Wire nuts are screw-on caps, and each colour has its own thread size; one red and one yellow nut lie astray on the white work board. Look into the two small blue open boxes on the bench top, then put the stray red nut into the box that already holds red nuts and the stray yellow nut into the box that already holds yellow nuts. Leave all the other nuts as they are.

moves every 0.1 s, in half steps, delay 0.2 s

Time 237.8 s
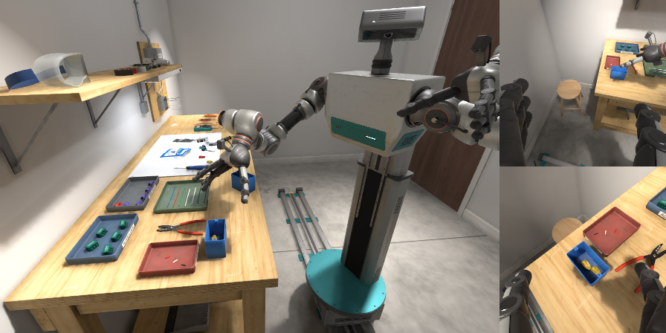C526 R477594401466574442416504555126t500424645i523602629m500574647r477602629e515594507 L594531372418550471472509596126t500576645i523426647m500426647r477426647e688556346

R479526476510508499500e489454475
R488512487
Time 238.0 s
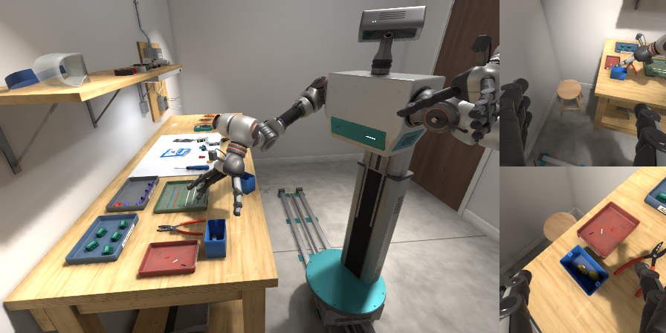C526 R473599396464578449420501559126t500424645i523602629m500574647r477602629e512586503 L594531372418550471472509596126t500576645i523426647m500426647r477426647e688556346

hold
R500500500
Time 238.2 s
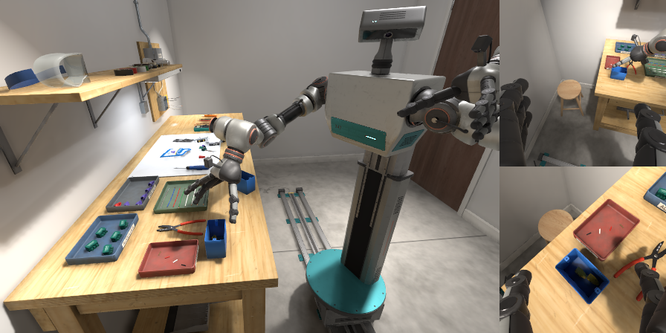C526 R471601394463580453421500561126t500424645i523602629m500574647r477602629e511580500 L594532372418550471472509596126t500576645i523426647m500426647r477426647e688556346

hold
R500500502t500502500m500498500
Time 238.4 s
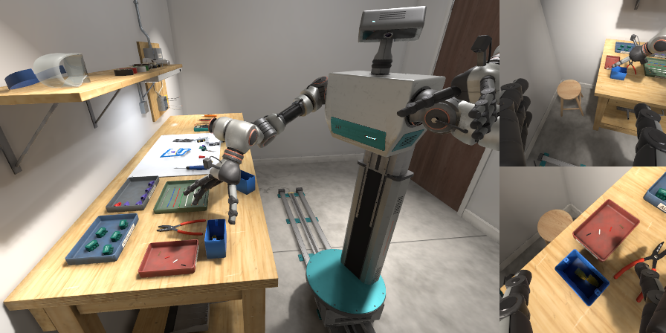C526 R471602394463580452421500561126t500424645i523602629m500574647r477602629e511580499 L594531372418550471472509596126t500576645i523426647m500426647r477426647e688556346

R506500515500502498500t500508500m500492500e490498517
R510500535502502498500t500512500m500488500e478496537
R515498557502504498500t500511500m500489500
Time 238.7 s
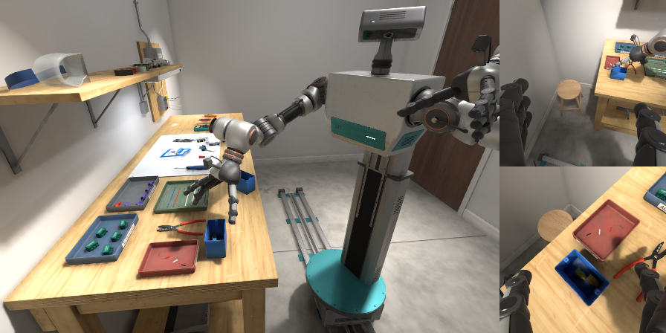C526 R471602394463580452421500561126t500425645i523602629m500573647r477602629e511580500 L594531372418550471472509596126t500576645i523426647m500426647r477426647e688556346

R520498572504506496500t500509499m500489499
R526500584504508496500t500507499m500489499
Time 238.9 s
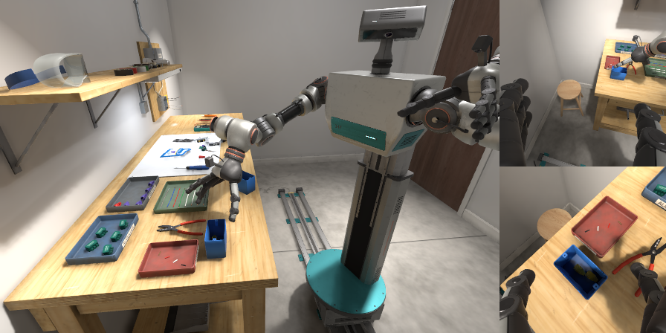C526 R472601399463580453422500562113t500433646i523602629m500564647r477602629e508581507 L594532372418550471472509596126t500576645i523426647m500426647r477426647e688556346

R529502591506508495500t500506500m500489500
R529500595505510493500t500506500m500488500
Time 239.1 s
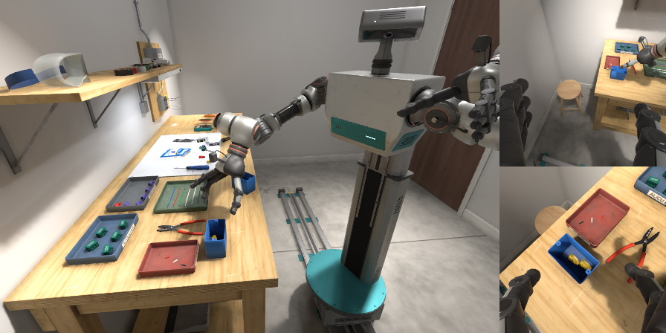C526 R475601408462581455424500565102t500438645i523602629m500558647r477602629e506583514 L594531372418550471472509596126t500576645i523426647m500426647r477426647e688556346

R527500596507510493500t500507500m500487495e493520565
R527500596507510493500t500508500m500488492e493514563
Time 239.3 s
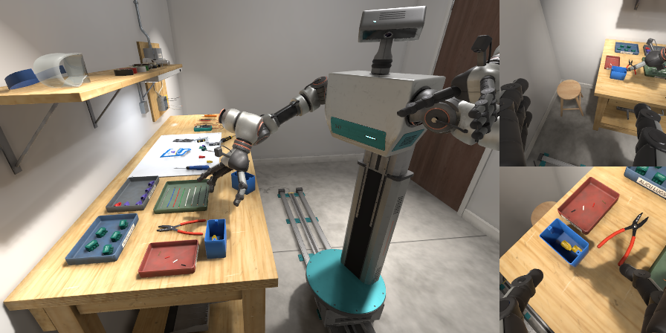C526 R477601415462582457425500566094t500440645i523602629m500553646r477602629e505584518 L594531372418550471472509596126t500576645i523426647m500426647r477426647e688556346

R529498595507512493500t500509500m500488486e484492572
R529500595507512493500t500509500m500489488e484486574
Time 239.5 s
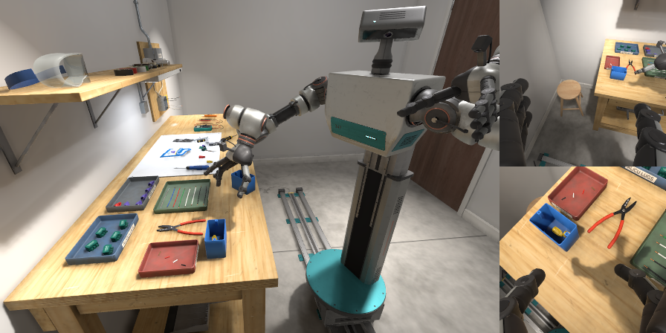C526 R481601429462584461429501570080t500444645i523602629m500543644r477602629e503587530 L594531372418550471472509596126t500576645i523426647m500426647r477426647e688556346

R527498596507512493500t500509497m500489492e488484574
R527500596507512491500t500510493m500490496e489478578
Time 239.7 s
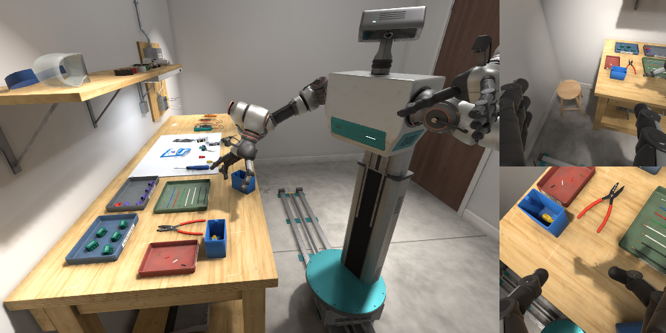C526 R484601437462585463431501573072t500448645i523602629m500537639r477602629e502586534 L594531372418550471472509596126t500576645i523426647m500426647r477426647e688556346

R527500596507512491500t500510490m500496499e493480577
R527500596505510493500t500510487m500495499e495472581
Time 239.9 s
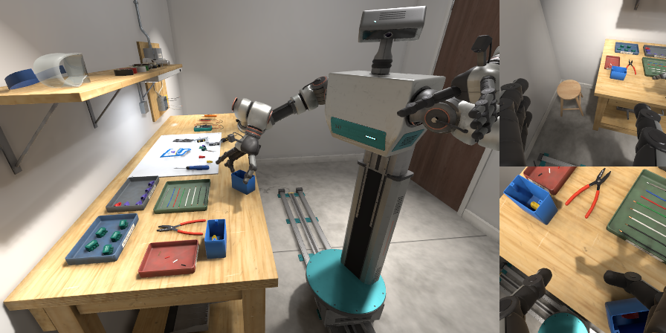C526 R487601447462586467435501576060t500452645i523602629m500530632r477602629e501585542 L594531372418550471472509596126t500576645i523426647m500426647r477426647e688556346

R529500595506510495500t500511489e499472583
R526498588506508495500t500509493
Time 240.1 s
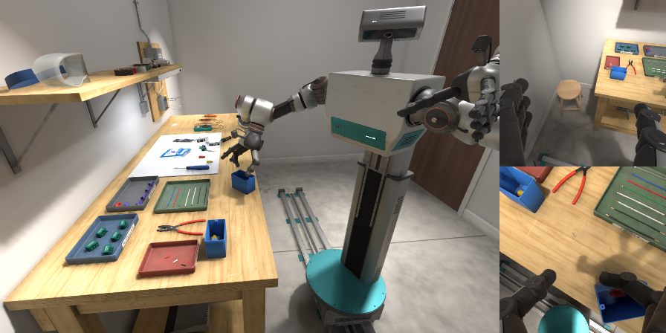C526 R491601461463588471439501579047t500461638i523602629m500526631r477602629e500581556 L594532372418550471472509596126t500576645i523426647m500426647r477426647e688556346

R521498574505506493500t500508497m500499500
R517500556504504496500t500506499
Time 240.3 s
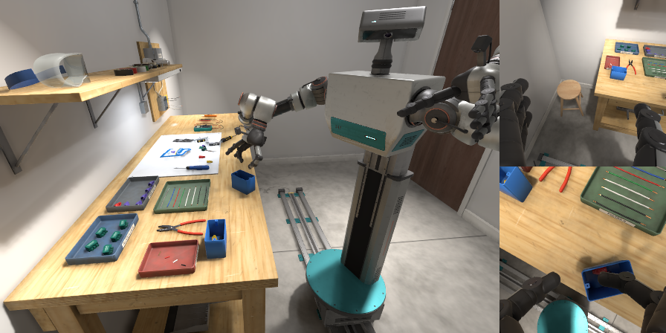C526 R494601471463589473442500581038t500467631i523602629m500524630r477602629e501579565 L594531372418550471472509596126t500576645i523426647m500426647r477426647e688556346

R511500539502504498500t500499501i500499501m500495498r500499501
R504500522t500503500i500501500m500500501r500501500
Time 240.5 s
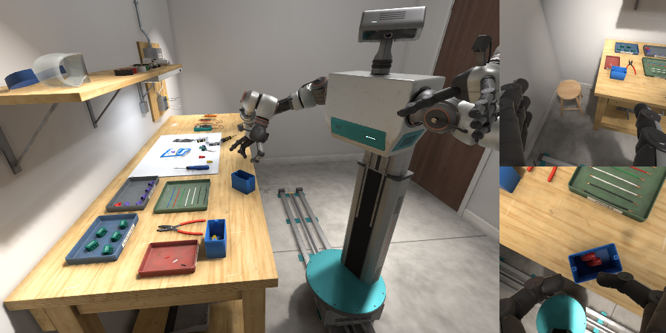C526 R496601479464590475443500582034t500472629i523602629m500523630r477602629e502578571 L594531372418550471472509596126t500576645i523426647m500426647r477426647e688556346

hold
Rm500502501
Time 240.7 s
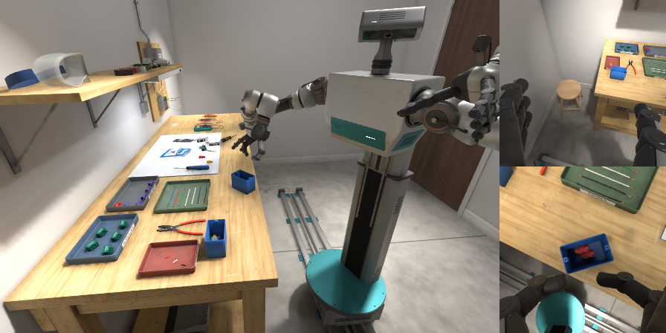C526 R497601482464590476445500583031t500473629i523602629m500521630r477602629e503578573 L594531372418550471472509596126t500576645i523426647m500426647r477426647e688556346

hold
R498500502
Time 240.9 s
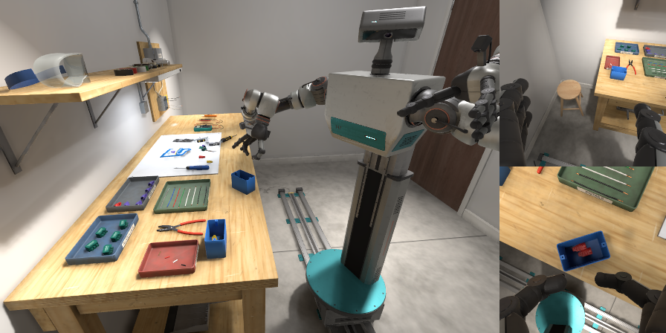C526 R497601483465590476445500583030t500474629i523603628m500522631r477603628e503578573 L594531372418550471472509596126t500576645i523426647m500426647r477426647e688556346

R489500513
R475500529500500502500
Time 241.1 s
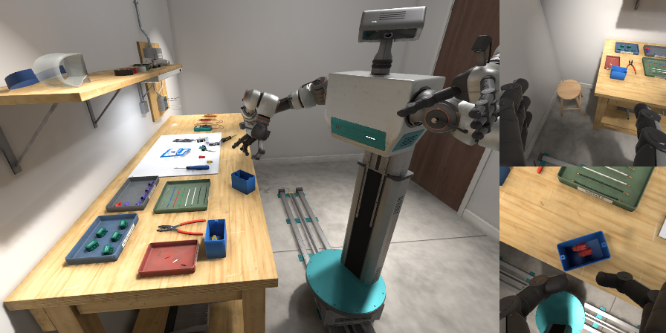C526 R497601483465590476445500583030t500475629i523603629m500523631r477603629e503578573 L594531372418550471472509596126t500576645i523426647m500426647r477426647e688556346

R461502547498500502500
R449504560496500504500
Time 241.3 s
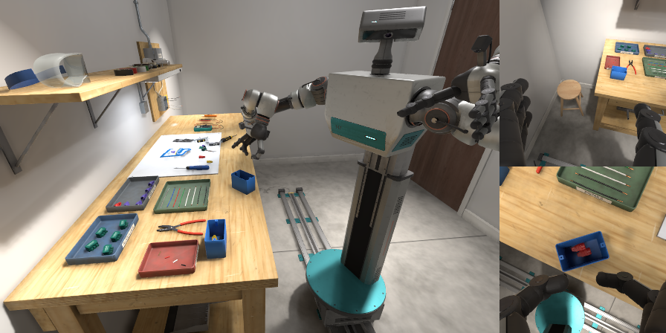C526 R495601485465590476444500583030t500475629i523603629m500523631r477603629e504576577 L594532372418550471472509596126t500576645i523426647m500426647r477426647e688556346

R439506569497500506500
R436506576495500507500
